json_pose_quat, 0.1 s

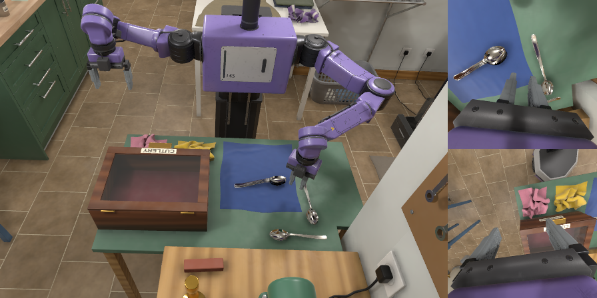R 300 -448 310, 0 0 -100, 0 100 0, 94. L 515 167 86, 0 0 -100, 52 86 0, 27. Base. Camera 1150 -117 931, -68 3 -73, 0 100 4
{"right": {"position": [0.300, -0.448, 0.310], "rotation": [0.001, 0.000, 1.000, 0.000], "gripper": 0.094}, "left": {"position": [0.515, 0.167, 0.086], "rotation": [0.001, 0.269, 0.963, 0.001], "gripper": 0.027}, "base": [0.000, 0.000, 0.000]}

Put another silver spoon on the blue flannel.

{"left": {"position": [0.526, 0.186, 0.080], "rotation": [0.001, 0.175, 0.985, 0.001]}, "base": [0.000, 0.000, 0.001]}
